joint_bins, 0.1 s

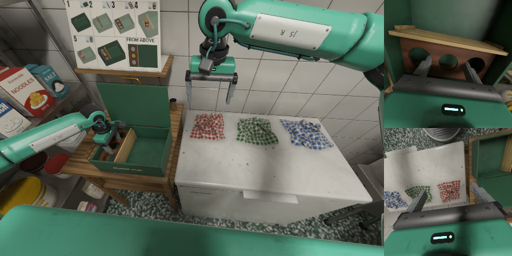R joints 107 20 -86 102 -72 96 -97, 501 -7 405, 0 0 -100, 0 100 0, 110. L joints 40 69 -55 105 -108 83 -58, 505 441 76, -1 -1 -100, -100 -1 1, 77. Torso joints 745. Base. Head 6 49. Camera 133 10 683, 65 6 -75, 10 -100 0

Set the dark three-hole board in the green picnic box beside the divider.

128 128 128 128 128 128 128 255 127 128 127 127 127 126 128 168 128 128 128 128 128 128
